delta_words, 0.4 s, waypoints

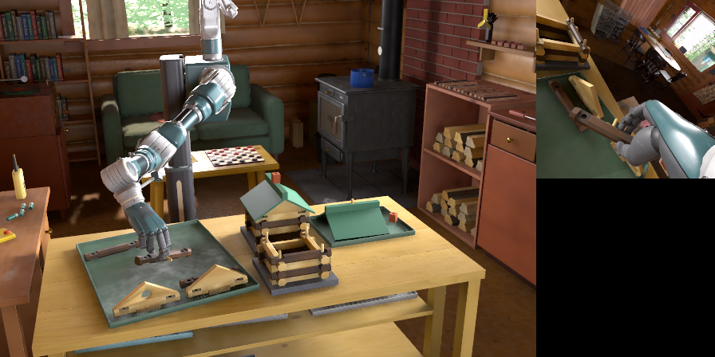R -298 684 1345, 0 100 0, 74 0 -68, 17, tips 15 31 124, 24 63 125, 6 63 125, -10 42 56, -22 42 51. Base. Camera 810, -1 34 94, 100 2 0

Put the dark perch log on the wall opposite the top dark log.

R right 47 up 4 away 13 ccw 18 close 14t502515496i499492498m500493497r500502499l501499501 B500500500
